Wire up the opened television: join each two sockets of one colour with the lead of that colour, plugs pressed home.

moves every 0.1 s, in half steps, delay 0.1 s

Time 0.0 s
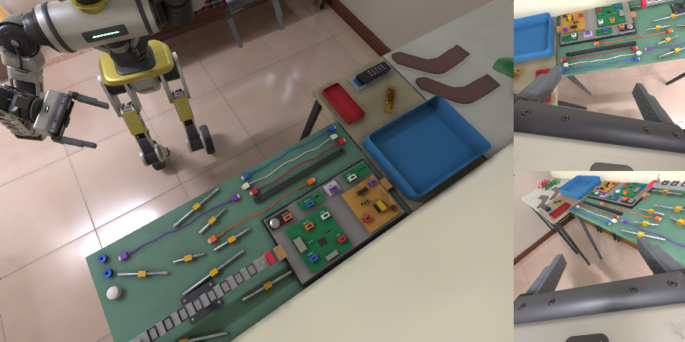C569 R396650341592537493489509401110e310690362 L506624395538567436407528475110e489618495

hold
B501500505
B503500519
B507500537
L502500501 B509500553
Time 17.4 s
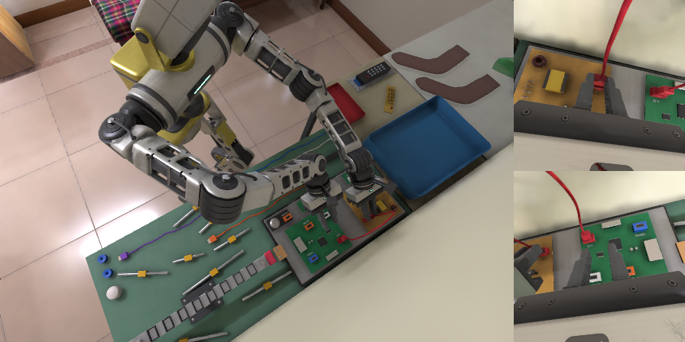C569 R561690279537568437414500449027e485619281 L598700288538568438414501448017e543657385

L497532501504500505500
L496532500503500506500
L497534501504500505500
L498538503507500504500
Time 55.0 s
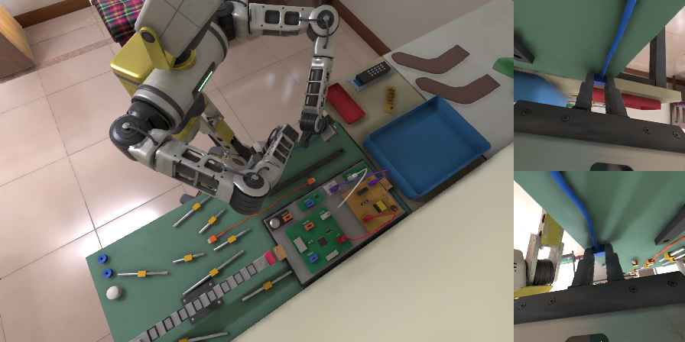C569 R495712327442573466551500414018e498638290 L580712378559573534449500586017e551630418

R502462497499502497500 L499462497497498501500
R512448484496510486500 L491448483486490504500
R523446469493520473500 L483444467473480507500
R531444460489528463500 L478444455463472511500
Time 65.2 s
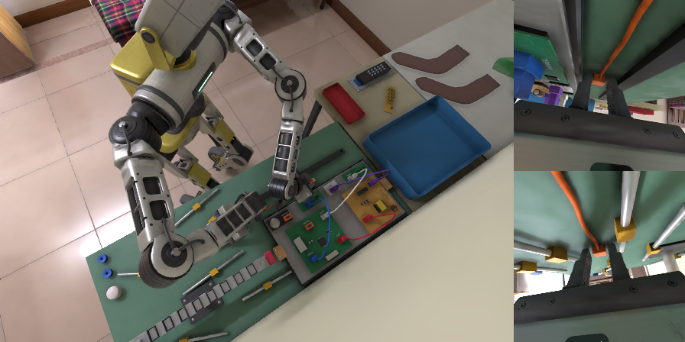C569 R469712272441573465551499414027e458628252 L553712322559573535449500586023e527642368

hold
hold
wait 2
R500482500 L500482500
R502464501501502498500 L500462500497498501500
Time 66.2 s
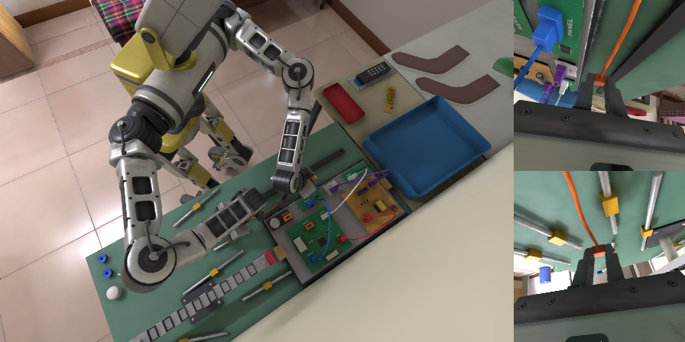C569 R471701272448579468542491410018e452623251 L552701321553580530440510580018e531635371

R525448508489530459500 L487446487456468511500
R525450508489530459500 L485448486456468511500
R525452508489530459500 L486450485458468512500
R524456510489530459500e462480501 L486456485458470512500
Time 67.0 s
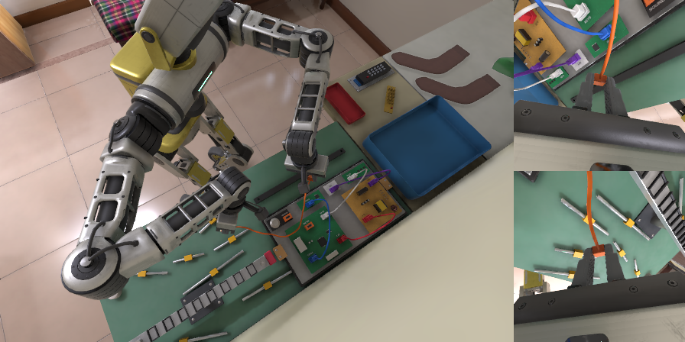C569 R482682276488594469486467406018e434616249 L546681314533594492410534528018e543626388

R533488510489528459500 L482494480458470512500
R535496511489530459500 L482502480458468512500
R537506512489530459500 L480512479456468511500
R539512513489530459500 L478520478456468511500
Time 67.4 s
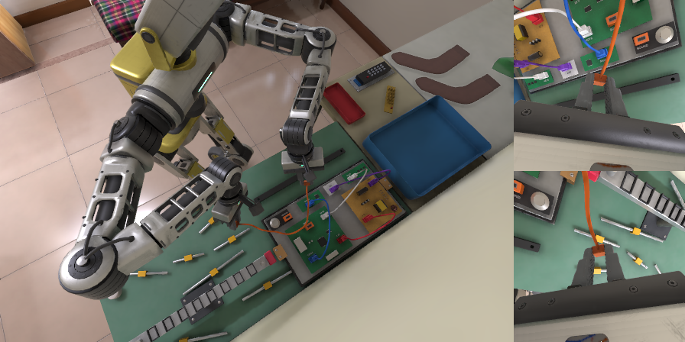C569 R489680279509592462457469415018e434615249 L542680310529591470405530496018e546630395

R541518513489530459500 L480526474456470511500
R541524513488530461500 L484532468459470511500
R540528512489530459500e575510514 L492538458459468511500
R538530511491530460500 L500542449459468511500
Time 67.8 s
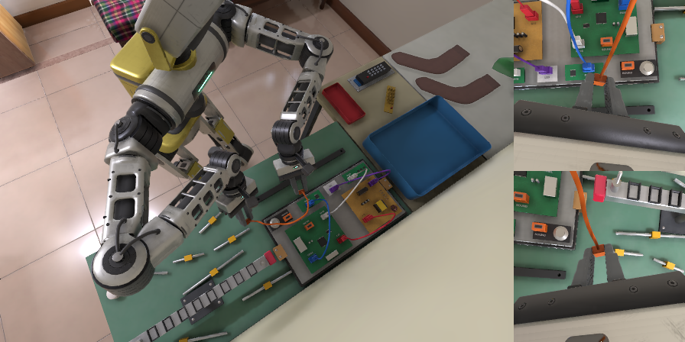C569 R498685281526583450432479430018e445616250 L538686304532580450407516468018e547640399

R534532509493526461500 L514544441465476507500
R527534505493524465500 L526542436475484506500
R519534500493520473500 L527534446484490504500
R512530495495514481500 L521524461490494501500
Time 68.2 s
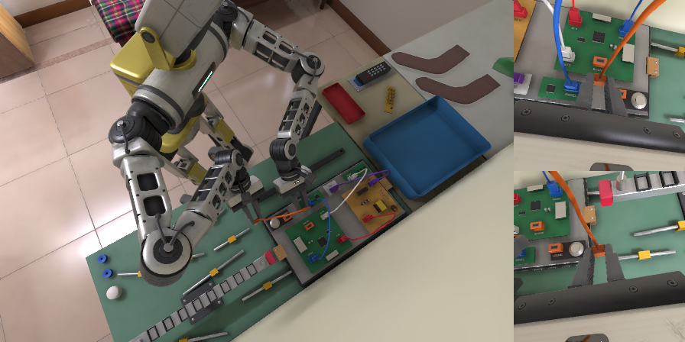C569 R504692283536572440417496445018e460622254 L542695291536570438413502451018e543652395

R505518496 L511512481496496500500
R501506498499502497500
R500500500
hold
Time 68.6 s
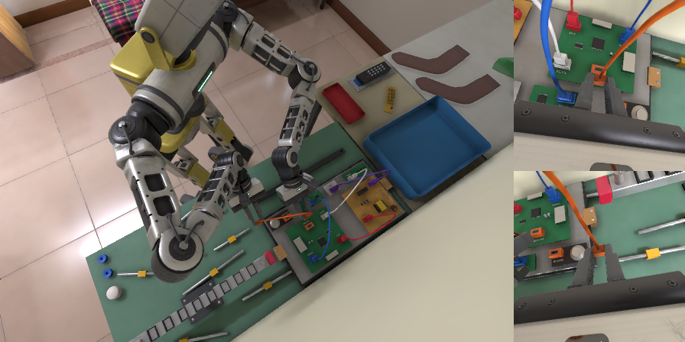C569 R505695282538568437414500449018e464626255 L544698288538568437414500449018e541655392

hold
hold
L507500488
L513500478
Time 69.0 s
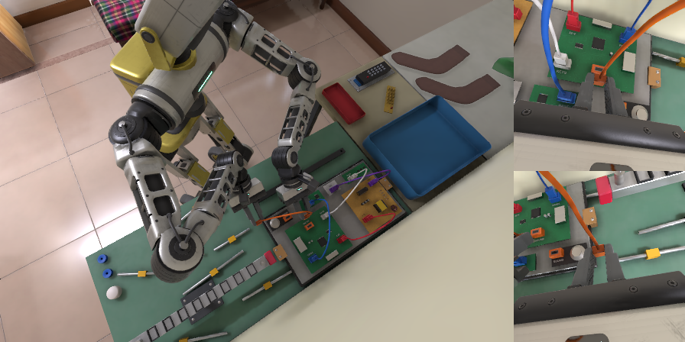C569 R505695282538568437414500448018e464626255 L544698288538568437414500449018e541655392

L517502471
L517504471
L513508482
L505512491
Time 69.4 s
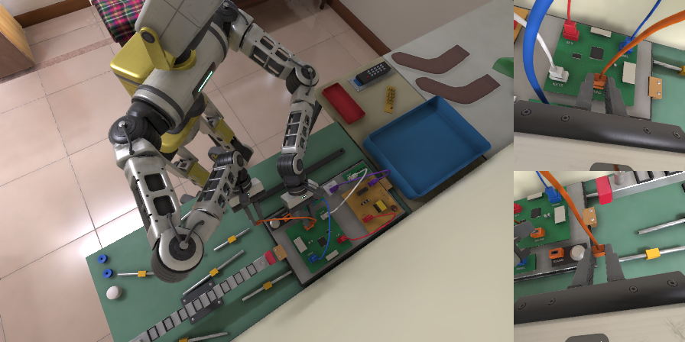C569 R505695282538568437414500449018e464626255 L547698282538568437414500449018e539654388

L503516499502500501500
L502516501
L505516503503498499500
L507520504504496500500
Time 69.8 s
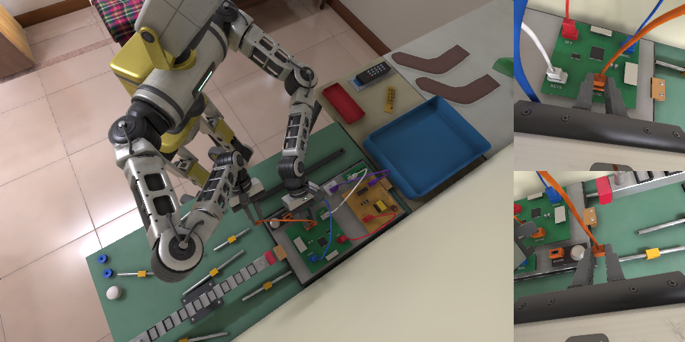C569 R505695282538568437414500448018e464626255 L548700281538568437414500449018e538655387

L507522504
L505524503505500503500
L499524502504502505500
L496524500
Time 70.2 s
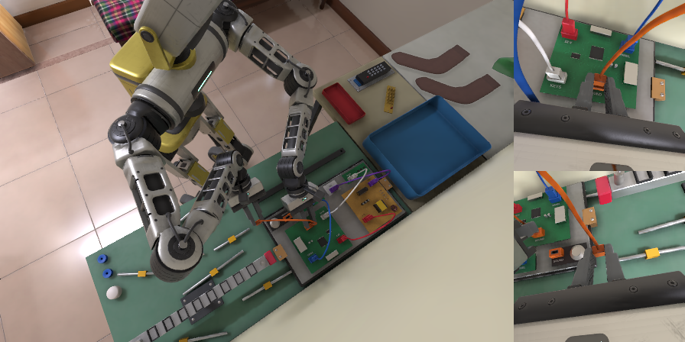C569 R505695282538568437414500448018e464626255 L548701281537568437414500449018e538656387

L497524501504500505500
L499530502
L502536504507498504500
L504544505510496503500
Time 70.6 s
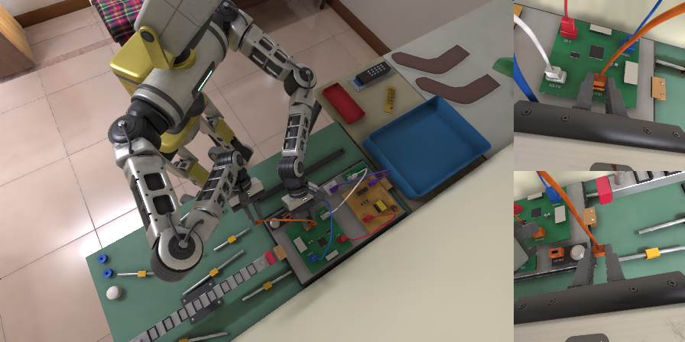C569 R505695283538568437414500448018e464626255 L548701281537568437414500449018e538656387

L505540503
hold
L503526502505500503500
L501510503502500501500
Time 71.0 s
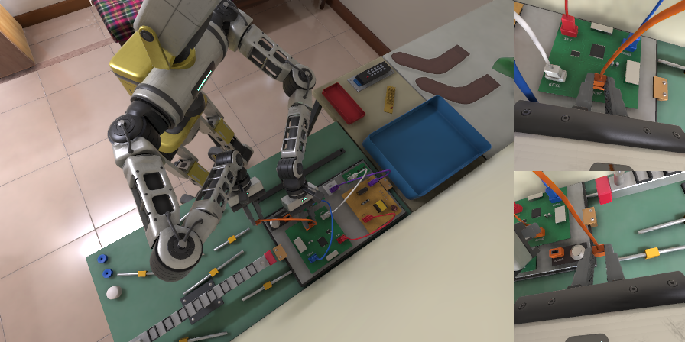C569 R505695283538568437414500448018e464626255 L548702281538568437414500449017e537656386

L502504501500500500500
L500498500
hold
L500496500500500500500
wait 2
L500496500500500500510
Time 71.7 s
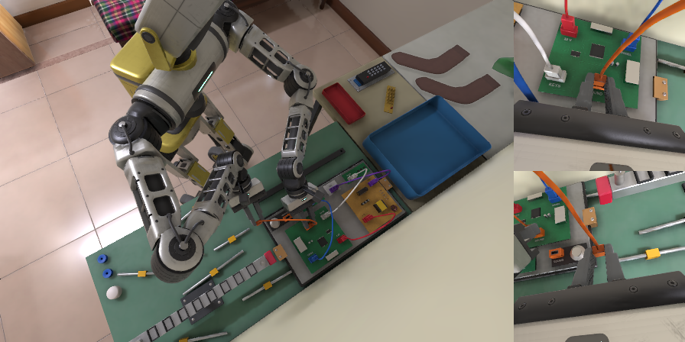C569 R505695282538568437414500448018e463626255 L548702281538568437414500449017e538657387

hold
hold
hold
L497498510
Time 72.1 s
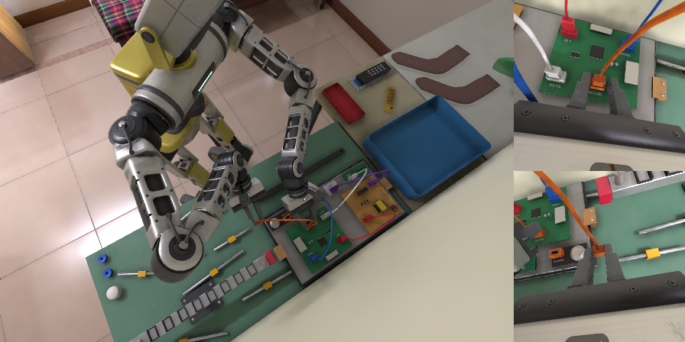C569 R505695282538568437414500449018e463626255 L548701281538568437414500449027e538656387

L487488522
L477476540
L465470559e526488546
L458470575e529488557
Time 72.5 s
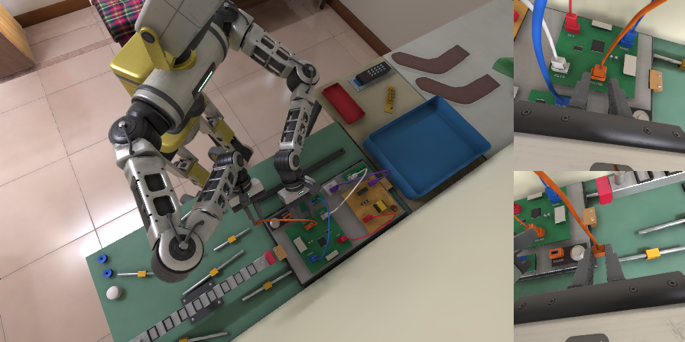C569 R505695282538568437414500448018e464626255 L544698287538568437414500449027e540656390

L454472586
R507502504 L479476587
R521502512 L524482581
R540506523e545502526 L558490571
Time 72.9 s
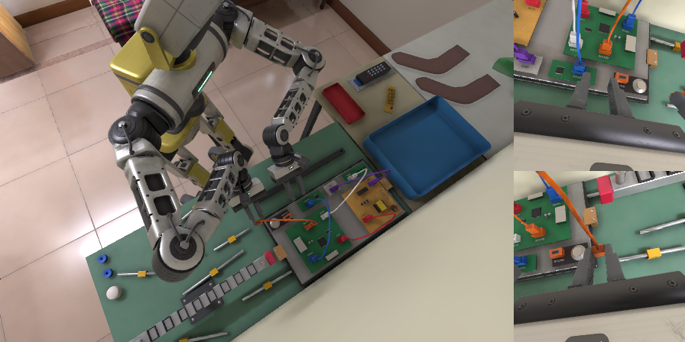C569 R506695283538568437414500449018e464626255 L538692305538568437414500449027e546654403

R558510532e559502537 L572494559
R568510538 L568496542
R569510541 L554496530
R559510535 L533498519e504486525
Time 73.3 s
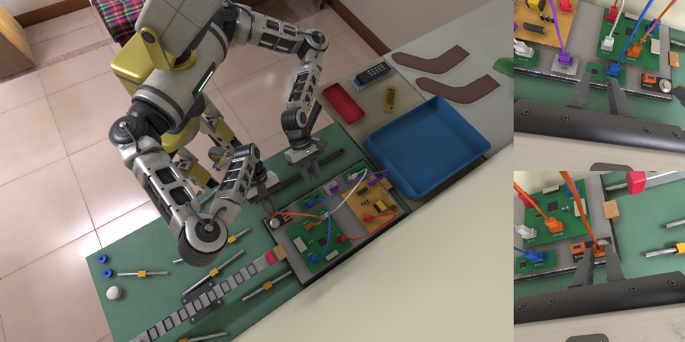C569 R518697290537568437414500449018e475627262 L552691316537568437414500449027e549651419

R545508526
R528504516
hold
R502500501
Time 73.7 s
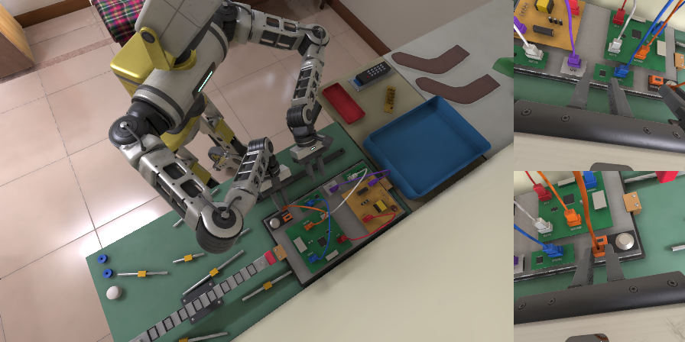C569 R527698295537568437414500449018e483630269 L555690318538568437414500449027e549649423

hold
hold
hold
hold
R506500490
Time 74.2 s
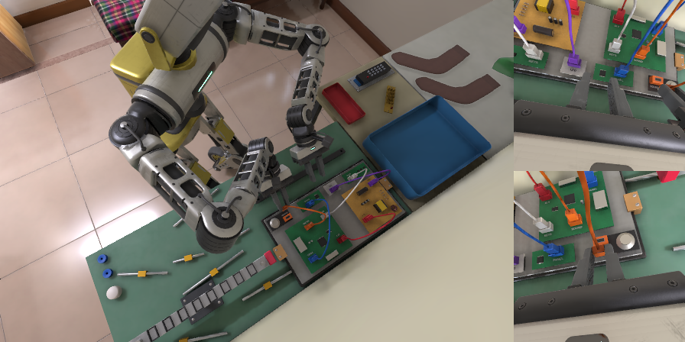C569 R527698295538568437414500448018e483630268 L555690318538568437414500449027e549649423

R511500477
R516500470498502499500
R515502471
R508506482
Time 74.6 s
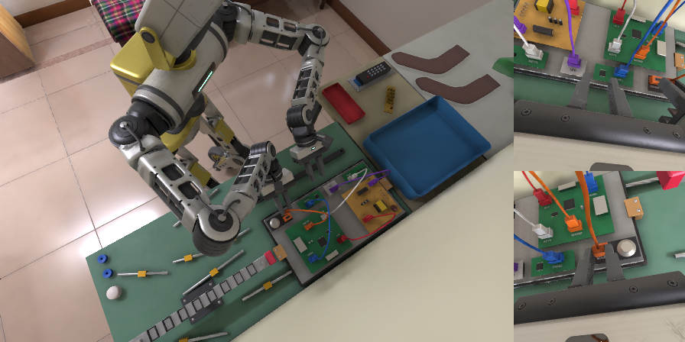C569 R529698291538568437414500449018e481629267 L555690318538568437414500449027e549649423

R503512490
R501514498
R498514499499500502500
R497514498501500503500
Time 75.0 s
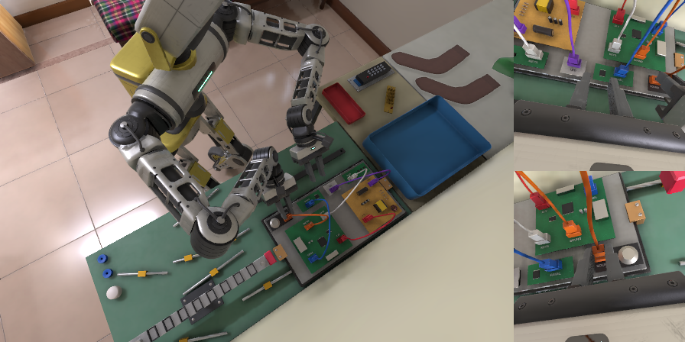C569 R530700288537568437414500449018e480630266 L555690318538568437414500449027e549649423

R495516497502500504500
R495518497
R497518498
R498518499505500503500
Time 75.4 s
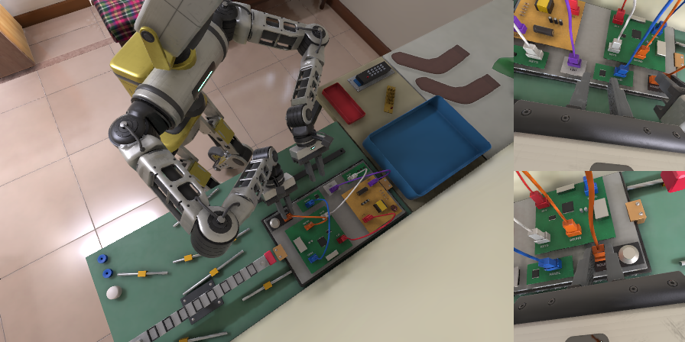C569 R530701288538567436414500449018e480631266 L555690318538568437414500449027e549649423

R500518500
R500516500
R498516499
R497520498502500504500
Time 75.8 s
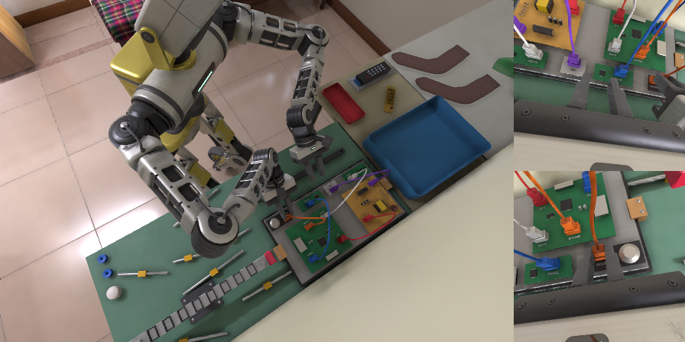C569 R530702288537568437414500449018e480631266 L555690318538568437414500449027e549649423

R496526495505500508500
R496528495
hold
R497518498502500504500
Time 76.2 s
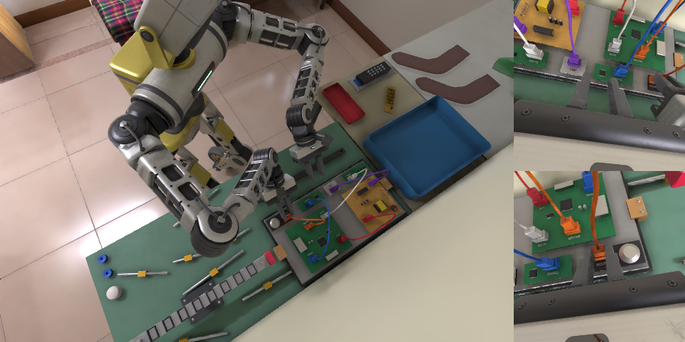C569 R530702288537568437414500449018e480632266 L554690318538568437414500449027e549649423

R498508499502500501500e500496500
R498502499502500501500e500492500
R500498500500500500500
hold
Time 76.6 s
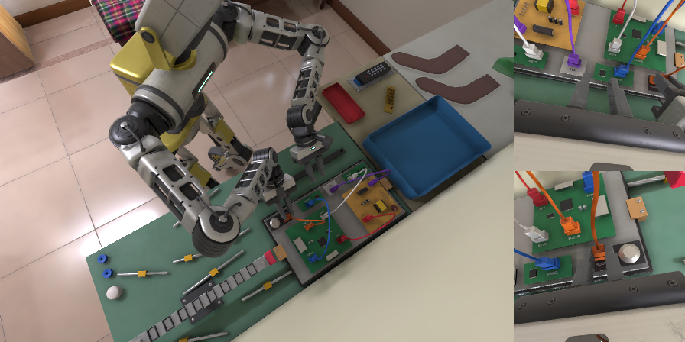C569 R530702288538567436414500449018e481631267 L555690318538568437414500449027e549649423

hold
hold
R500498500500500500516
hold
hold
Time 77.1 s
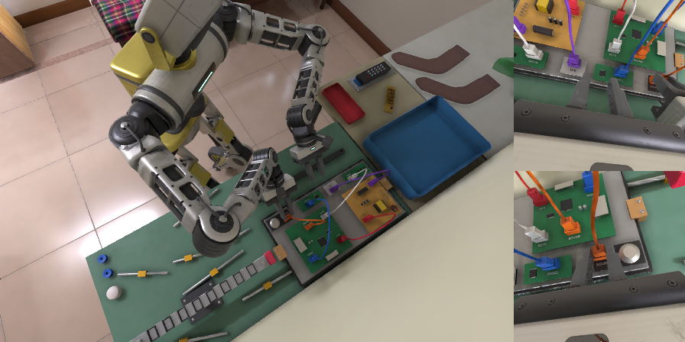C569 R530702288538567436414500449033e481631267 L555690318538568437414500449027e549649423

hold
R498498503
R492490514
R484478528
R474462545500494500500
